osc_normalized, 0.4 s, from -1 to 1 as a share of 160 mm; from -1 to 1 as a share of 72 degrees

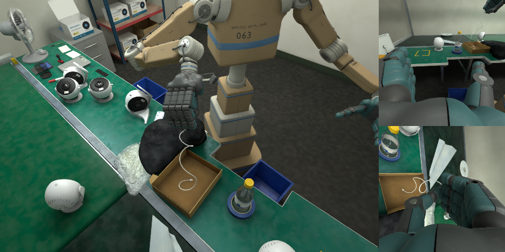R 531 -439 409, 74 -29 -61, 32 -65 69, 0, tips 0 -11 179, 43 7 183, 14 7 183, -14 7 183, -43 7 183. L 589 355 218, 50 -86 -7, -87 -50 1, 156, tips 0 97 180, 43 -93 183, 14 -93 183, -14 -93 183, -43 -93 183. Camera 1030 -519 966, -65 13 -75, 23 97 -4

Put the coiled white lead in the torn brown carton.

[0.030, -0.020, -0.501, 0.204, -0.008, -0.079, 1.00, 0.000, 0.000, 0.000, 0.000, 0.000, 0.000, 0.000, 0.000, 0.000, 0.000, 0.000, 0.000, 0.000, 0.000, 0.000, 0.000, 0.000, 0.000, 0.000, 0.000, 0.000, -1.00, 0.000, 0.000, 0.000, 0.000, 0.000, 0.000, 0.000, 0.000, 0.000, 0.000, 0.000, 0.000, 0.000, 0.000, 0.000]
